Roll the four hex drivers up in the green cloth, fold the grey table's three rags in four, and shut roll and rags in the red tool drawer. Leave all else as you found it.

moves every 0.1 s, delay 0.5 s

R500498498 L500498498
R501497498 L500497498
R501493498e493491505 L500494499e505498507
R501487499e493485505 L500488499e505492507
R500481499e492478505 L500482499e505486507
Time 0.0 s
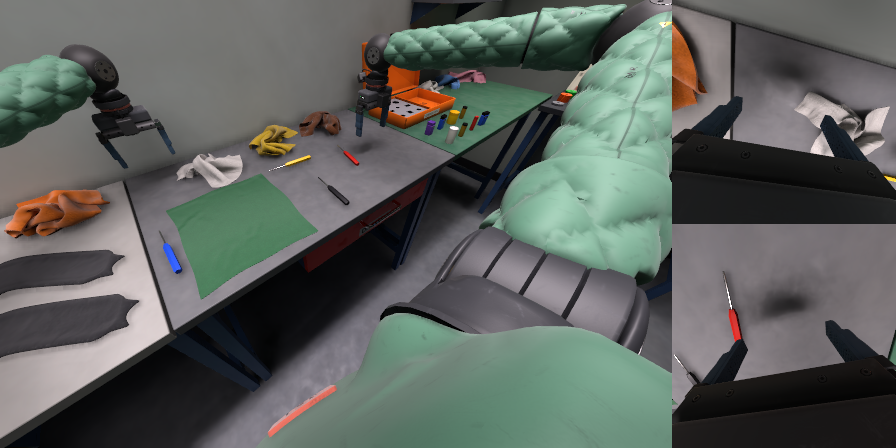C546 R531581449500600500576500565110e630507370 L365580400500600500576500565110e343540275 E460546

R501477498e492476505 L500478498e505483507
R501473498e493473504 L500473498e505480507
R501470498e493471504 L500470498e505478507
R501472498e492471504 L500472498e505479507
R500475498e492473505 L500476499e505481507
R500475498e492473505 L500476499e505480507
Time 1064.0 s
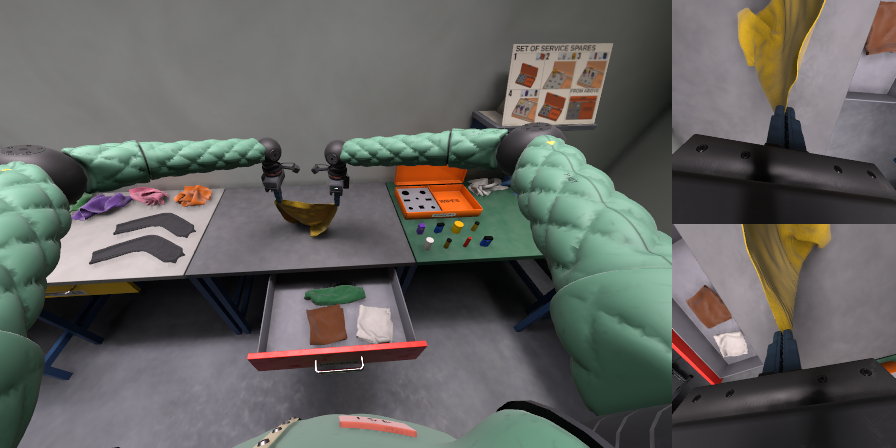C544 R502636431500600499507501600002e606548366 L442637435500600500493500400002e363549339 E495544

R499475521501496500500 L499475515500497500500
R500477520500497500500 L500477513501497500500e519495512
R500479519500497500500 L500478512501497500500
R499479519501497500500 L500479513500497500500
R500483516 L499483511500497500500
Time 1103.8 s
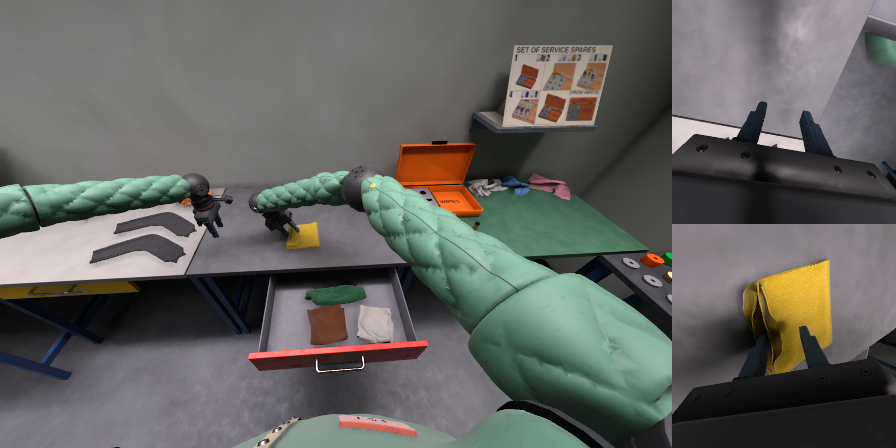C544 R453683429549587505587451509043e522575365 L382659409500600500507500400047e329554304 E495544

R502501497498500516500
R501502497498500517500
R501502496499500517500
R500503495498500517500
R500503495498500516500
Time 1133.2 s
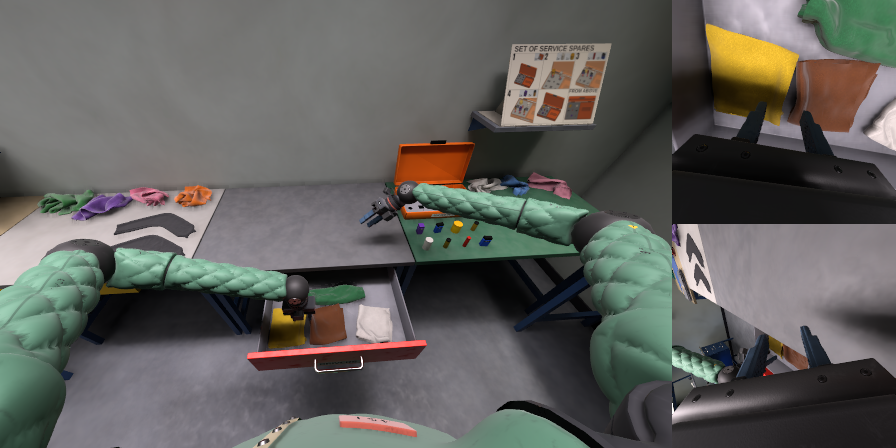C544 R530659421429570495566568532046e650584333 L468706342500600500600500503047e356594324 E495544

L500480495506515503497e503486508
L500483493506515503500e504487508
L500483493507516503500
L501485492506516503500
L501486492506516503500
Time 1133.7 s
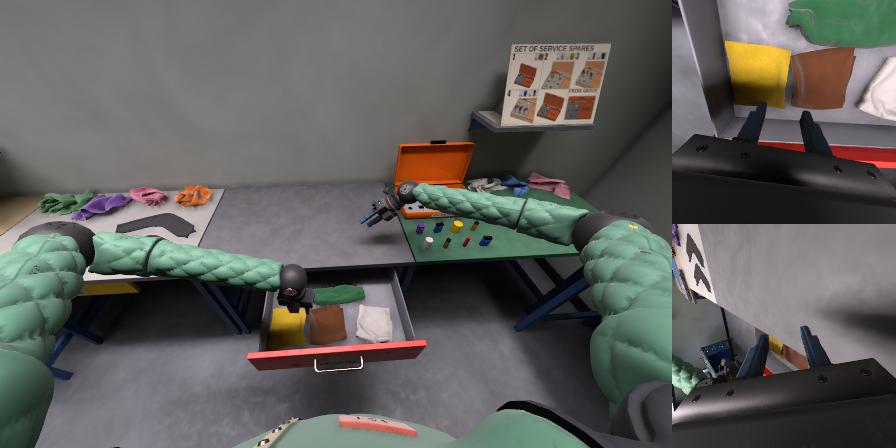C544 R530659421429570495566568532046e650585333 L467689341498600503599502485047e353584327 E495544

L501488491506516503500
L501490491507516503500
L501492491507516503500e507490508
L501493491506515503497
L502495490506515503500
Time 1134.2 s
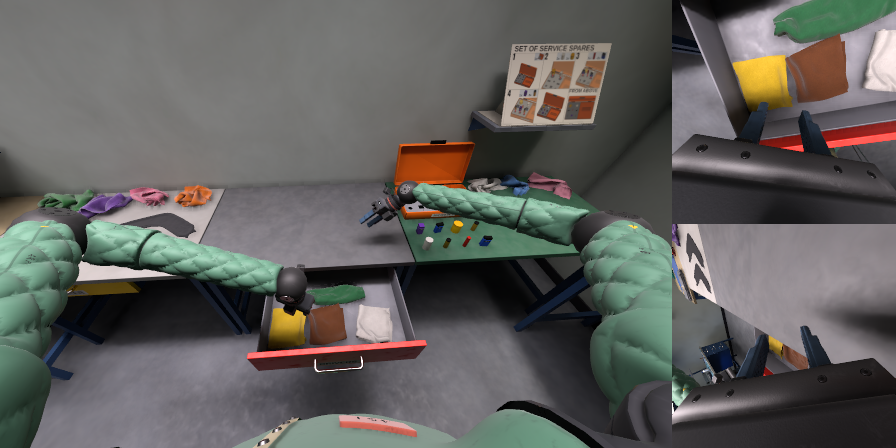C544 R530659421429570495566568532046e650584333 L468681338496599515591510459044e354578330 E495544

L502496491507515504500
L502497491508515504500
L501498492509514504500
L501499492509514505500e505507502
L501499491509514505500e500515496
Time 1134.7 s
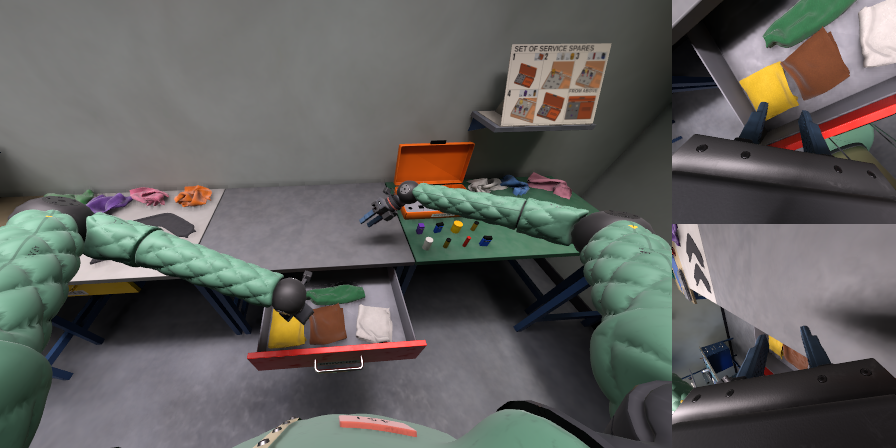C544 R530659421429570495566568532046e650584333 L469677334497596527575520437041e357574333 E495544

L501498492509514505500e497522490
L501498492510513505500e495522490
L502498492510513505500e499515495
L502499491510514505500e499513495
L503498491509514505500e496515491
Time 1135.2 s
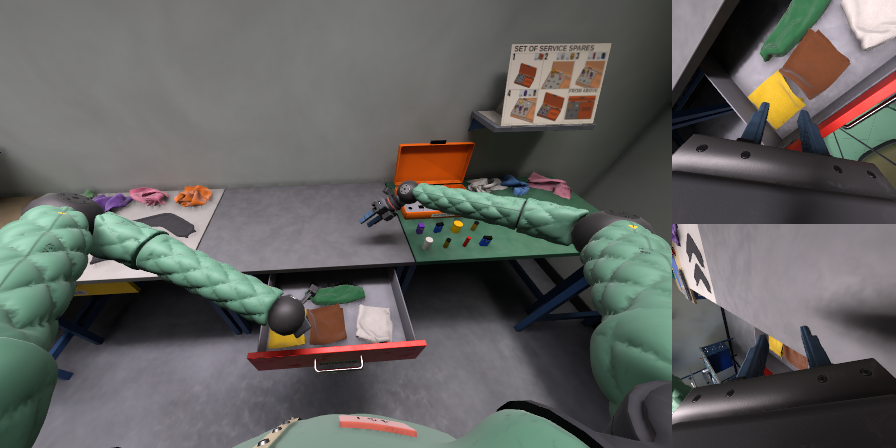C544 R530659421429570495566568532046e650584333 L470676330498591541555536424041e359577334 E495544

L503499490509514505500e493519487
L503498490509514504500e492519484
L502499489510514505500e491519484
L503498489510514505500e491518484
L504499489509513504497e492517484
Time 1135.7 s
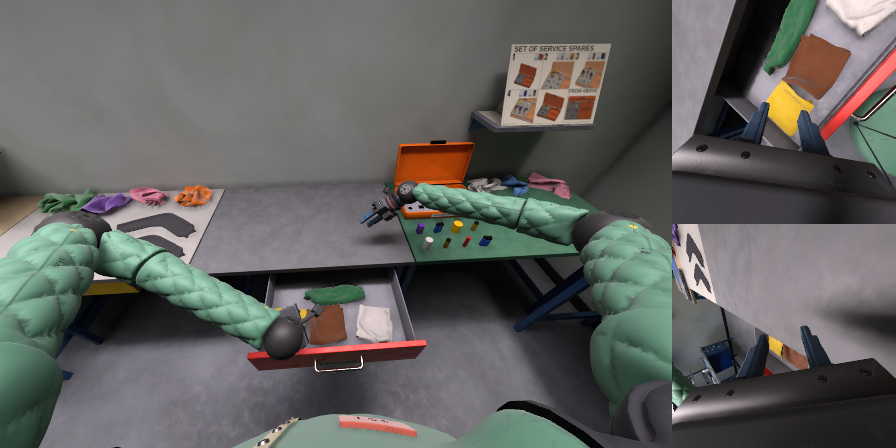C544 R530659421429570495566568532046e650584333 L471676327503583556531553421041e358587330 E495544

L504499488509513504500e491516483
L504499486510514505500e490516481
L505498485510514505500e490515481
L506499484510513504500e490516480
L507501482510510503500e492522478
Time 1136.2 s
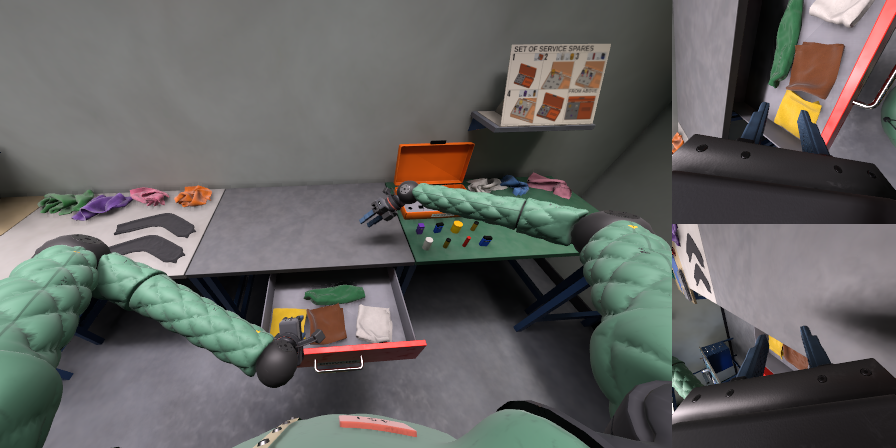C544 R530659421429570495566568532046e650585333 L473675322511573567507567426041e354597322 E495544

L509505479510507501500e496529475
L513513473510504499500
L517522468510502497500
L522529467510500496500
L523534470510500496500
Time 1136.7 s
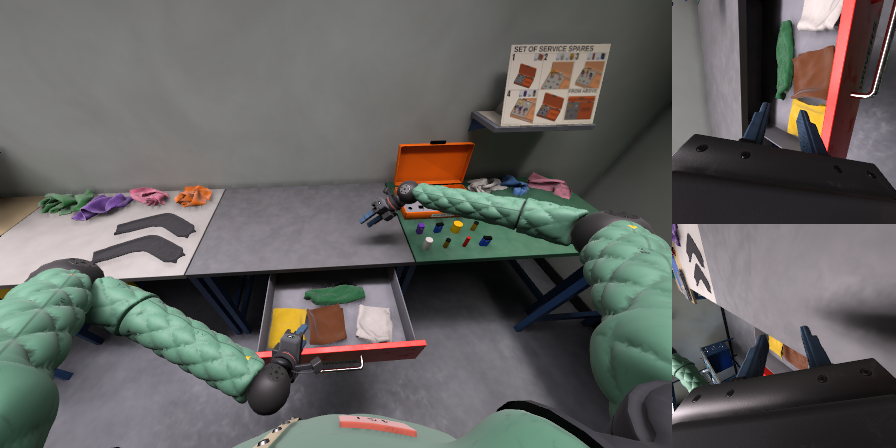C544 R530659421429570495566568532046e650585333 L476675315522563574485578439038e350608312 E495544

L523535478509500496500e524542477
L522536487508499496500e515540464
L520536495507498494500e511537461
L518537499506497492500e516530473
L516534501505497492500e520522488
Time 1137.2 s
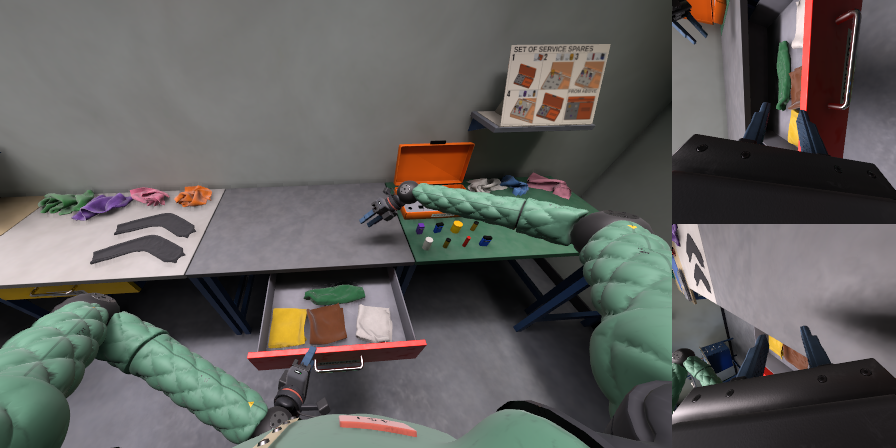C544 R530659422429570495566568532046e650585333 L485685301527549583485587454038e360630302 E495544

L515530502504497493500e522517495
L511523501503498495500
L507513500
L502506500501500499500
hold
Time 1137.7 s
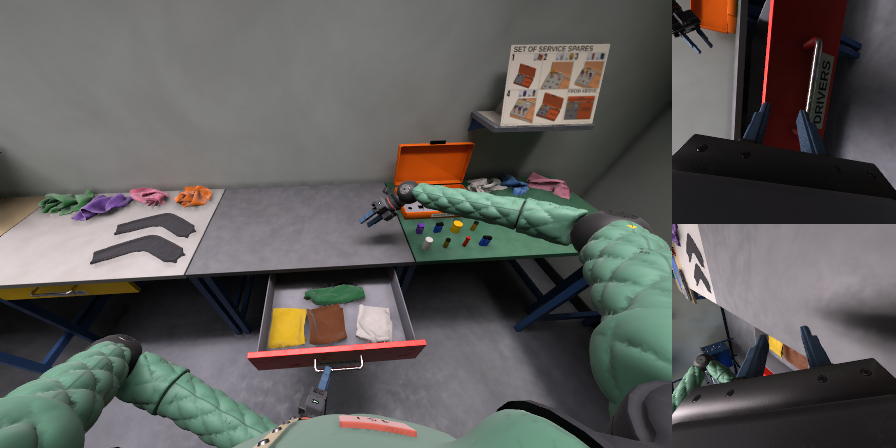C544 R530659422429570495566568532046e650585334 L496704297528534590496594465038e369648287 E495544

hold
hold
L501500503500500500497
L503501508500500500493
L504503513
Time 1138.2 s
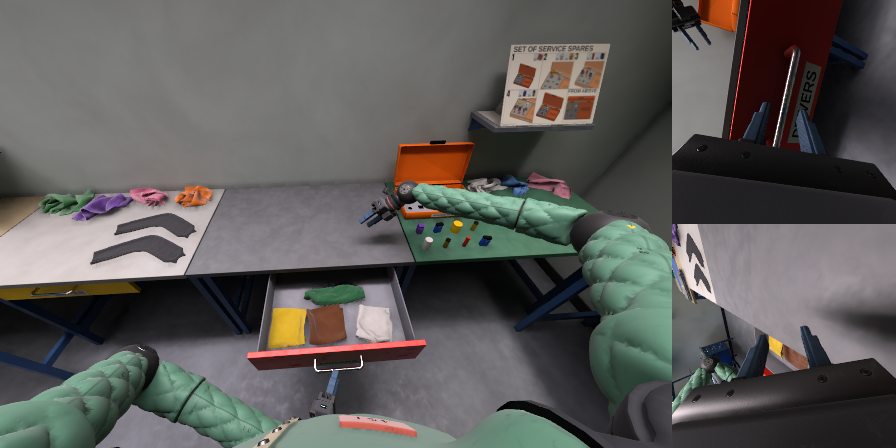C544 R529659422429570495566568532046e649585334 L500713298528529592502595470038e374652286 E495544

L504504516
L504504515e505497511
L503503511
L502501506
hold
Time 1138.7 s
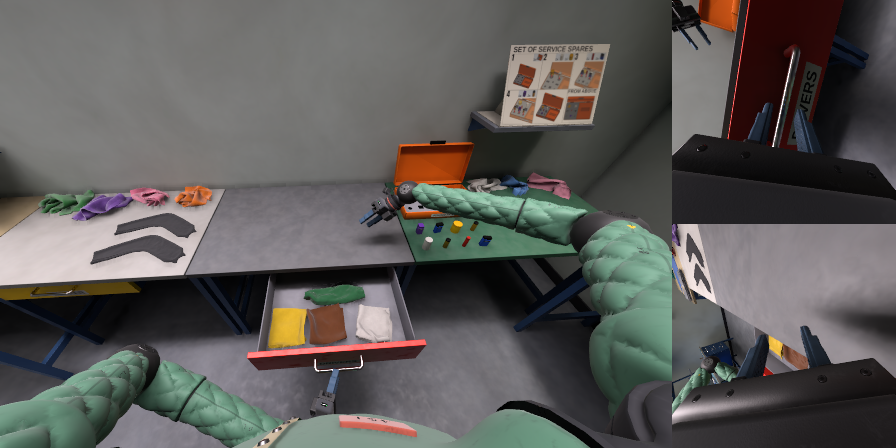C544 R529659422429570495566568532046e650585334 L501714300528529592502595469031e375652287 E495544

L499499499
L499499499500500500487
L499499499
hold
hold
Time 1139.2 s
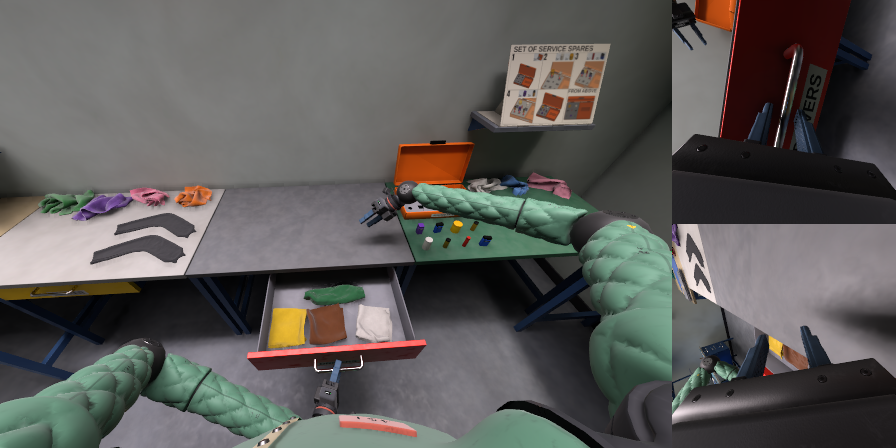C544 R529659422429570495566568532046e650585334 L503716306528529592502595469031e376652289 E495544

hold
hold
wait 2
L499499499500500500482
hold
hold
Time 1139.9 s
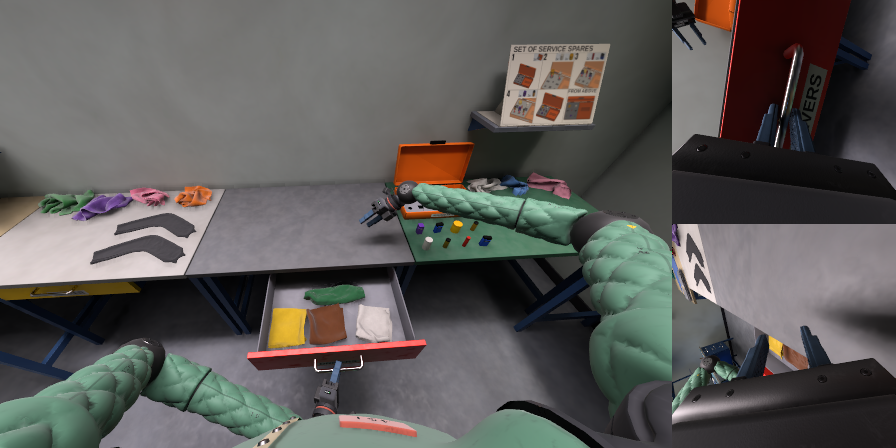C544 R529659422429570495566568532046e650585334 L502716306528529592502595469018e376652289 E495544

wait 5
L499499500
L499499501
L499499504
L499499508
L498499512
L498499514
L498499517e500493511
L498499519e500492513
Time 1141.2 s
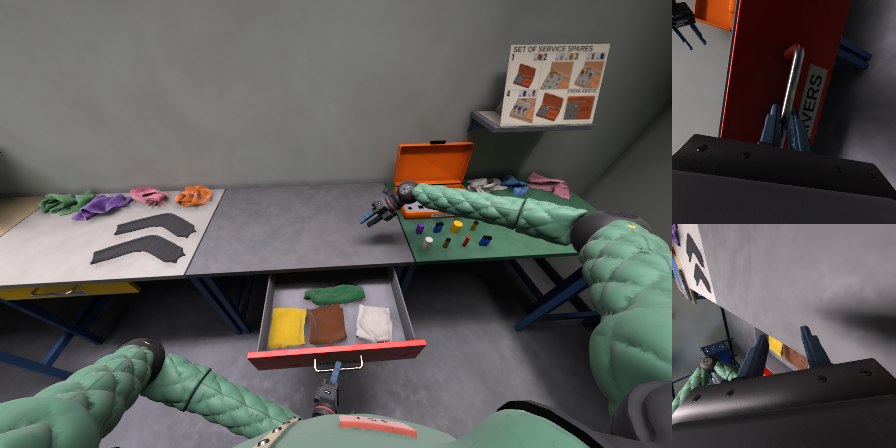C544 R529659422429570495566568532046e649585334 L502716307528529591502595469012e376652289 E495544

L498499522e500492512
L498499523e499493511
L498499523e499493511
L498499522e500493511
L498499523e500492511
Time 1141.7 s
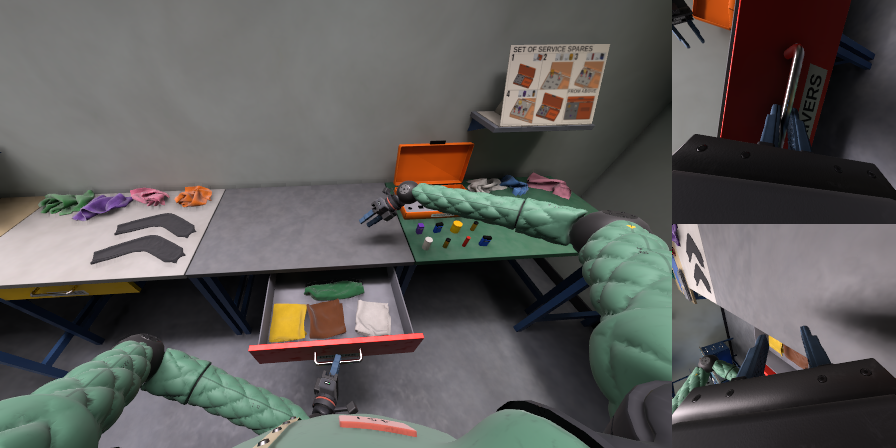C544 R529659422429570495566568532046e649585334 L502716314528529591502595469012e376649293 E495544

L498499523e500492511
L498499523e500493511
L498499523e501493511
L498499523e501493510
L498499522e501493510
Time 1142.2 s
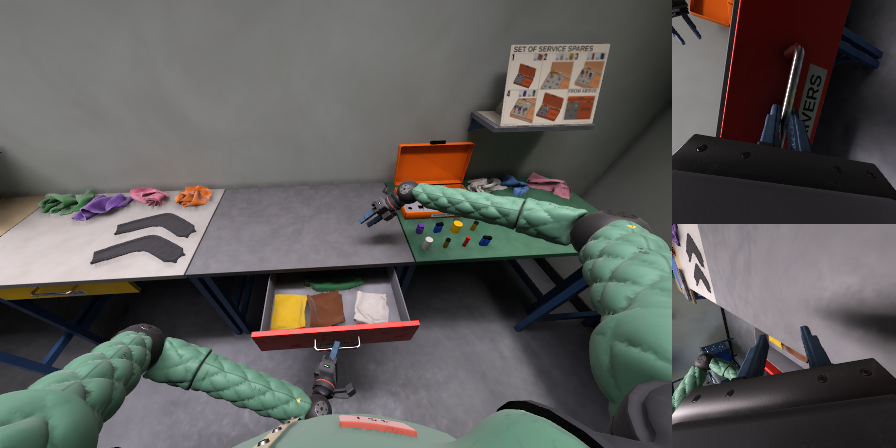C544 R529659422429570495566568532046e650585334 L501716325528529591502595469012e375646297 E495544

L498499522e502493510
L498499522e502493510
L498499522e502494510
L498499522e502494510
L498499523e502494510
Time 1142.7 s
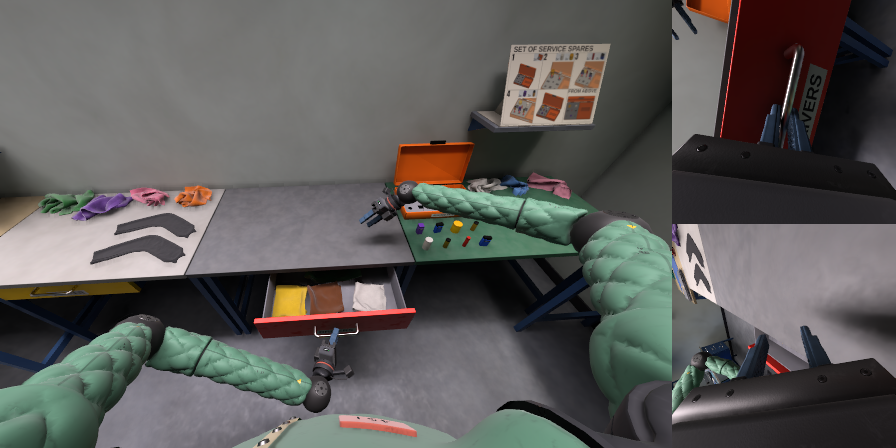C544 R529659422429570495566568532046e650585334 L501716336528529591502595469012e374642301 E495544

L498499522e503494509
L498499522e503494509
L499499521e504494509
L499499522e504494509
L499499522e504495509
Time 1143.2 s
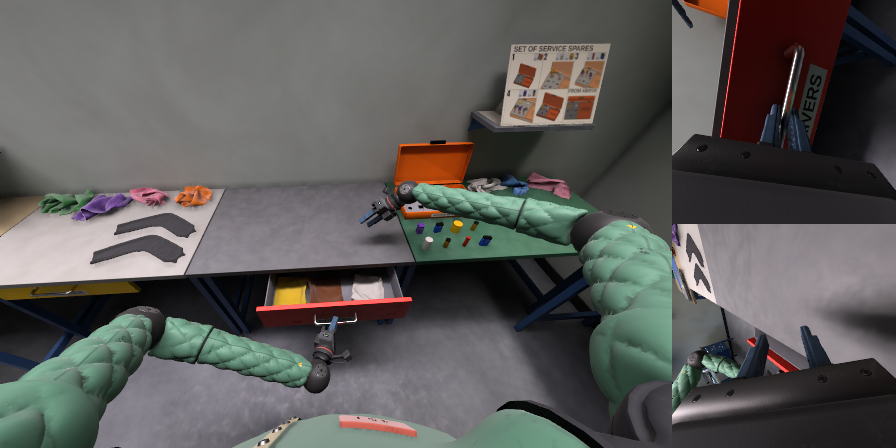C544 R529659422429570495566568532046e650585334 L500716347528529591502595469012e375639305 E495544

L498499523e504495510
L499499521e504495509
L499499521e505495509
L499499522e505495509
L499499523e505495509
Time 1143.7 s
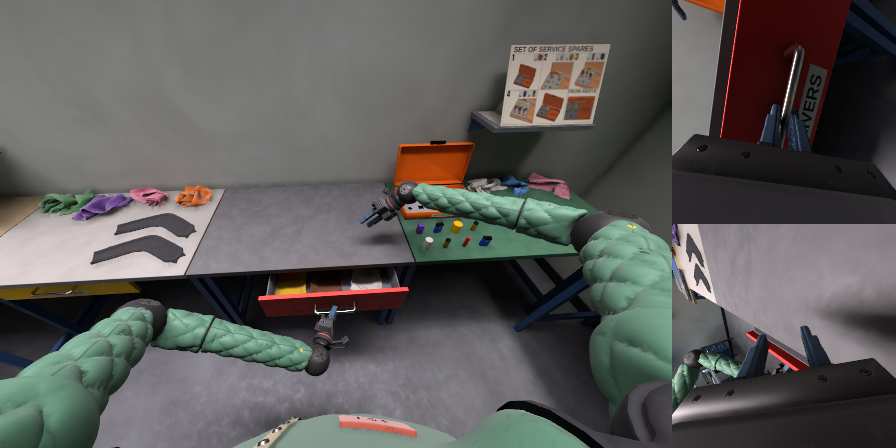C544 R530659422429570495566568532046e650585334 L499716358528529591502595469012e375636309 E495544

L499499522e505495509
L499499522e506495509
L499499522e506496509
L499499522e507496509
L499499521e507496509
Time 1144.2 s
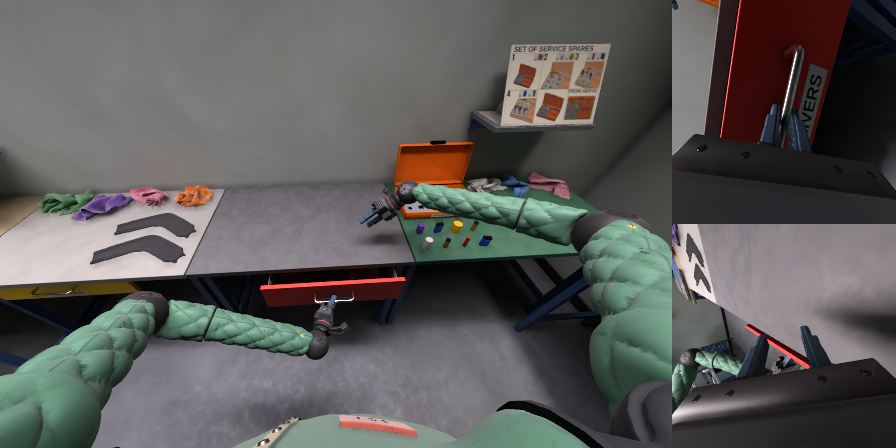C544 R530659421429570495566568532046e650585333 L498716369528529591502595469012e376633313 E495544

L499499520e507496508
L499499519e507497508
L499499516e507498507
L500499514e507498506
L500499512e506499505
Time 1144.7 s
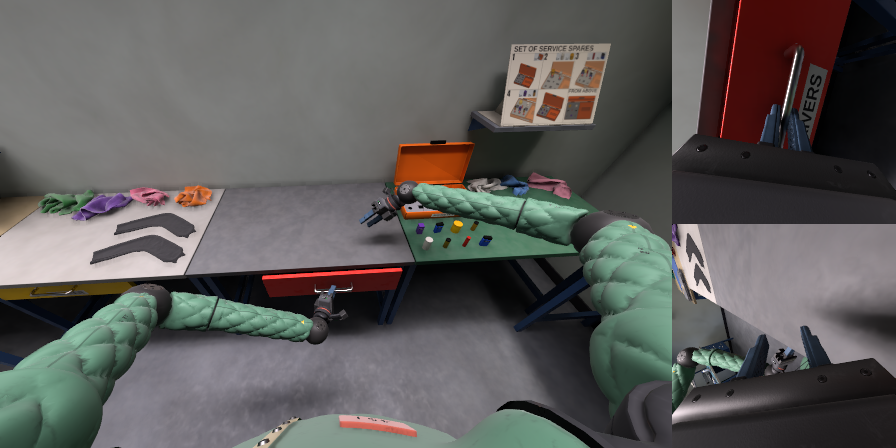C544 R530659421429570495566568532046e650585333 L498716380528529591502595469012e377631316 E495544

L500499509e506499505
L500499506
L500499503
hold
hold
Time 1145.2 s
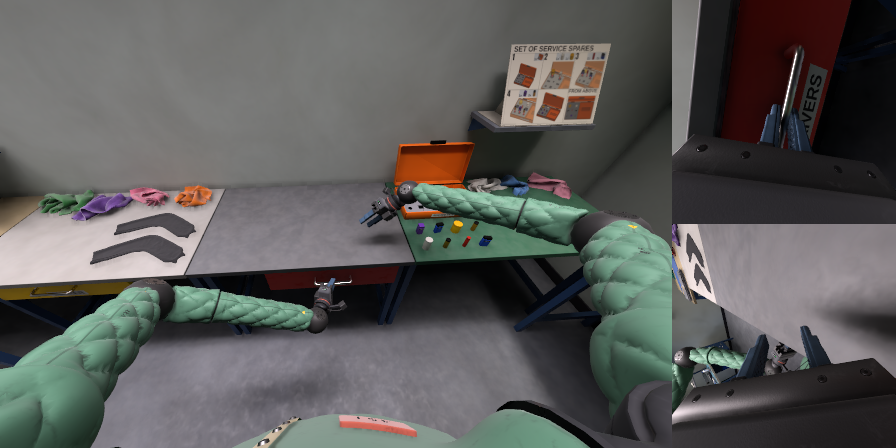C544 R530659421429570495566568532046e650585333 L497716389528529591502595469012e379629319 E495544

L500499501
L500499502
L500499504
L500499505
L500499506
L500499506
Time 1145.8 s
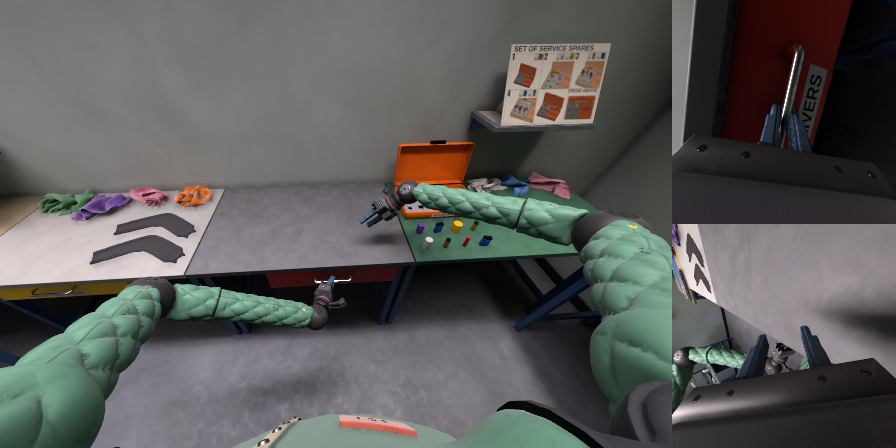C544 R529659421429570495566568532046e650584333 L497716390528529592502595469012e379629319 E495544

L500499506
L500499506
L500499506
L500499505
L500499503
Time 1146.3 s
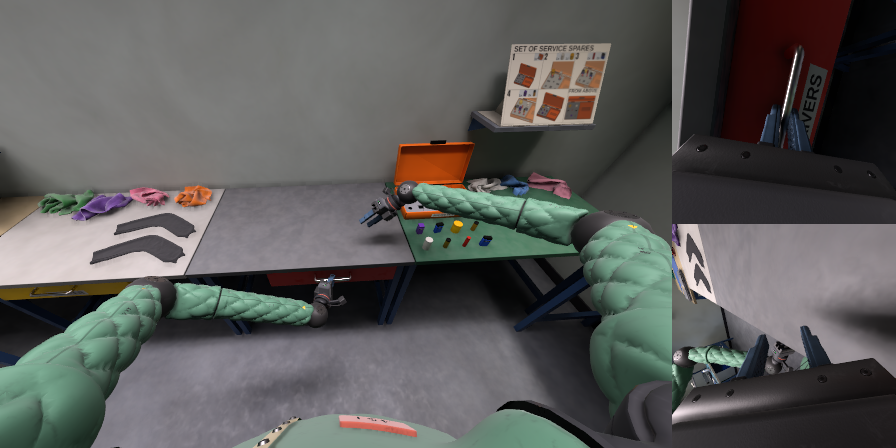C544 R529659421429570495566568532046e650584333 L497716393528529591502595469012e380628320 E495544

L500499504
hold
hold
hold
L500499502500500500510
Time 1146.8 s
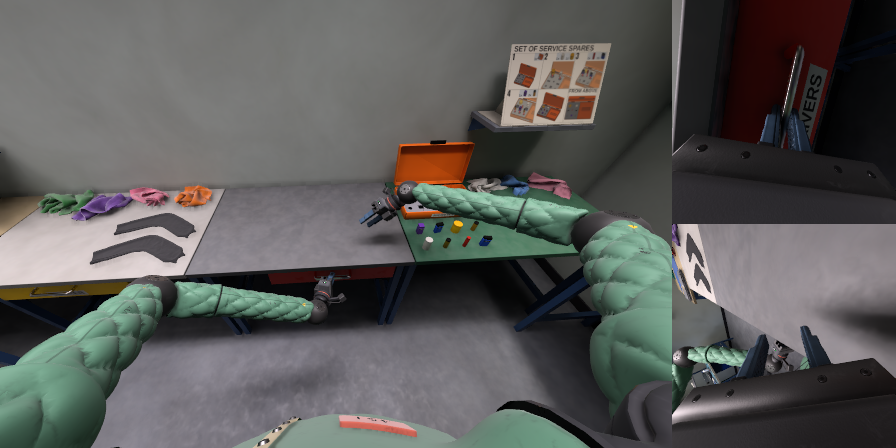C544 R529659421429570495566568532046e650584333 L497716395528529591502595469012e380628320 E495544

L500499500500500500522
hold
hold
hold
R499498498501500500503
R499498498 L499498496
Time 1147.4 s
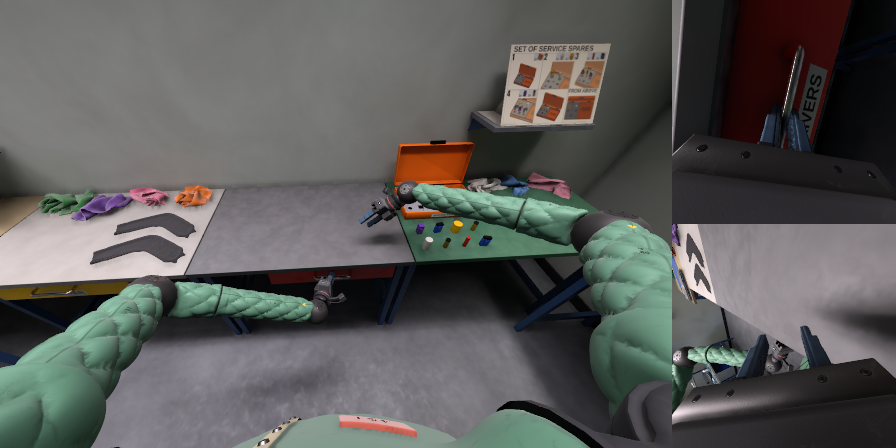C544 R529659421429570495566568532046e650585333 L497716396528529591502595469032e380628320 E495544

R500498496500500500507 L498498494500500500503e502499502
R501496493 L497496490e499498501
R501495490500500499507 L495494487500500500505e496499498
R502493485 L493493482e493500495
R502492480501500499510 L492492478501500500511e491500494
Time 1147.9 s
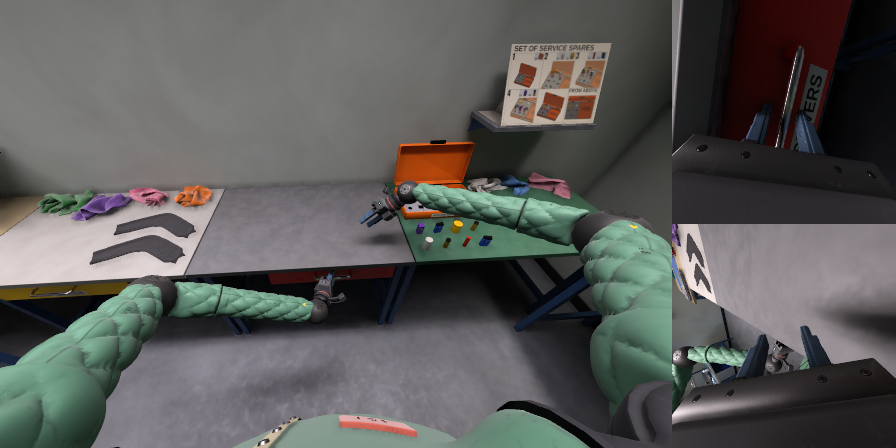C544 R529659421429570495566568532047e650584333 L497716395528529591502595469034e380628320 E495544

R505491474503498496500 L493491475e490500494
R505490470506496492510 L493490474500500500512e490500493
R508488466508495489500 L492489474e489499492
R508488462508495488511 L492489472500500500513e488498492
R509490459508495488500 L490488470e487498491
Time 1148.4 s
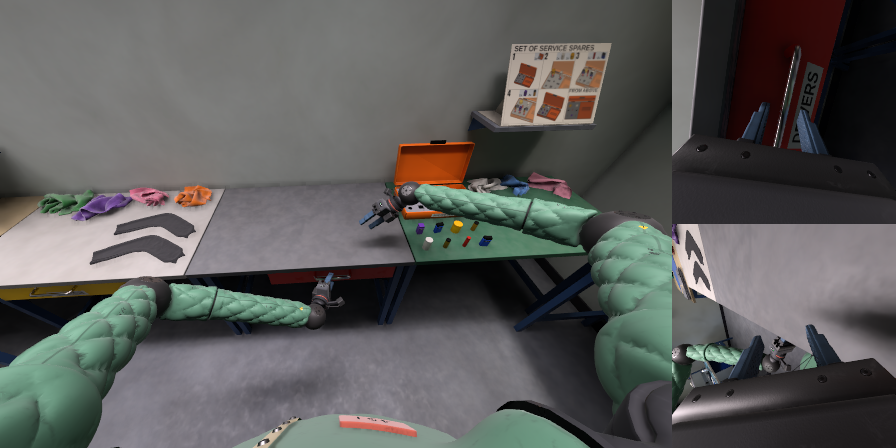C544 R531657415430571496566568532070e654582329 L494713388528529591502595469051e376627318 E495544

R508492458508495488506 L489486470500500500511e485496491
R508494457508495488500 L486484470497501503500e482490493
R508497457508495488507 L483483469493501506512e479484496
R508498456507495489500 L480480469492501507500e476479497
R507498456507495489505 L477479468492501507508e475478495
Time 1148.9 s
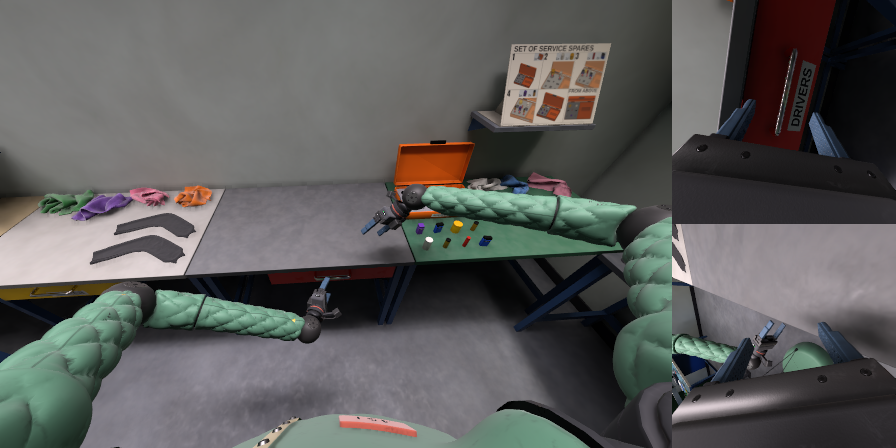C544 R535653398443582501574550545091e663572324 L490708374528530591502595469076e368626313 E495544

R507498459507495490500 L476478470492501506500e474476494
R505498464506496491500 L477480473493501506503e477478494
R504499473504497493500 L483484481495501504500e484483496
R502500483502498496500 L490490488497501502500
R501500492501499498500 L495495495499500501500
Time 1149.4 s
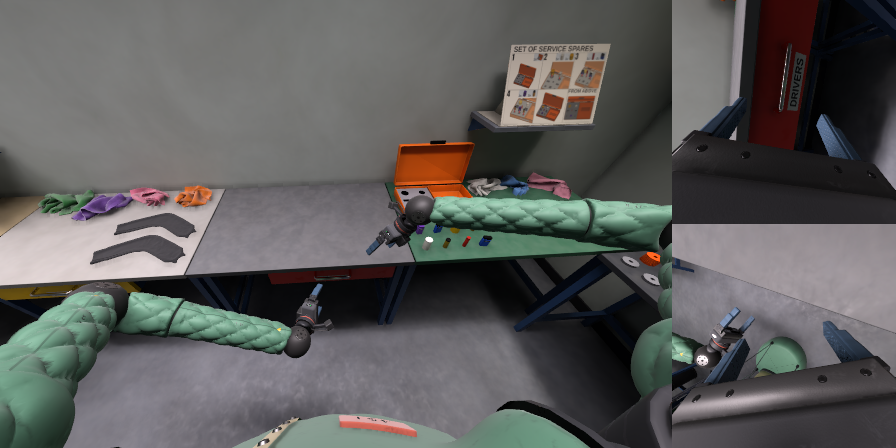C544 R539651377461591509577528557109e669566317 L481699359526541587492591459107e356618310 E495544

L498498498
R499498499
hold
hold
hold
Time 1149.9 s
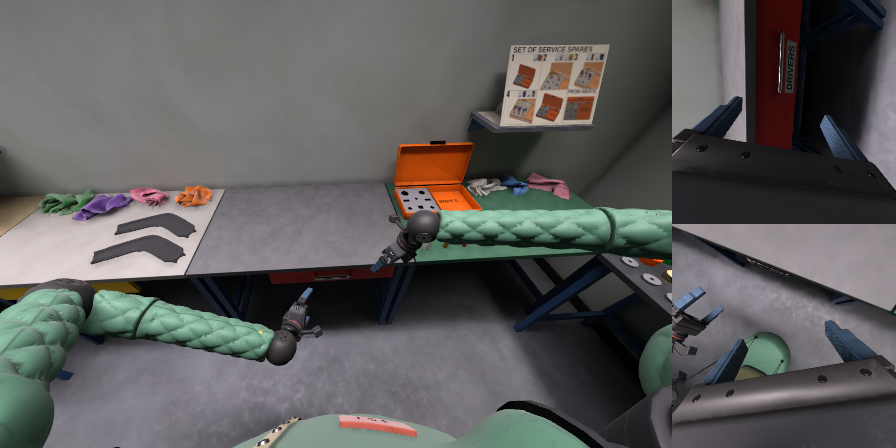C544 R542651365469594514577516562109e672566314 L474693350524550583486587452110e348611307 E495544

hold
hold
hold
hold
hold
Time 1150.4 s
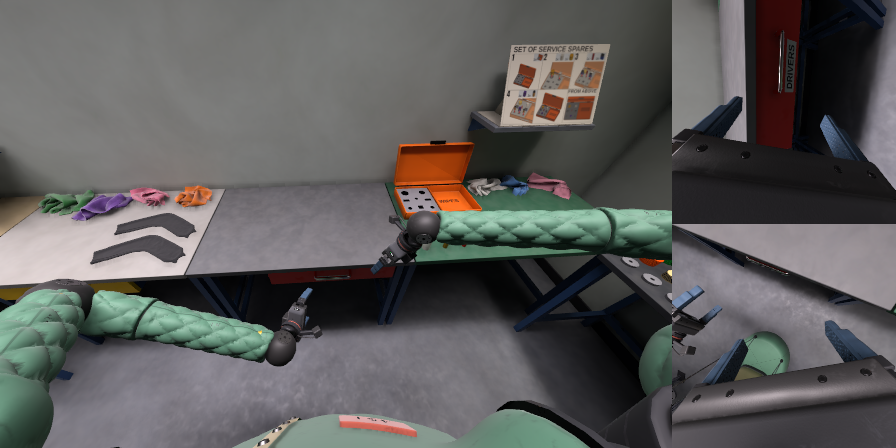C544 R541651365470594514577515562109e672566314 L474693350524550583486587452110e348611307 E495544

hold
hold
hold
hold
hold
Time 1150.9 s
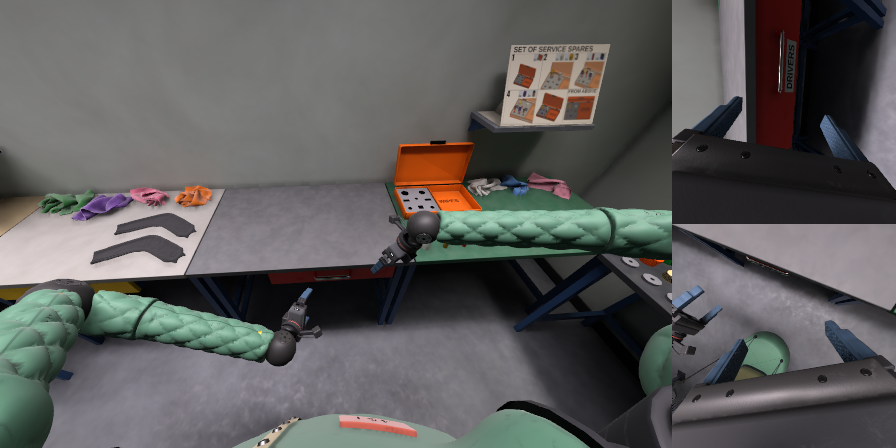C544 R541651365470594514577516562109e672566314 L474693350524550583486587452110e348611307 E495544

done
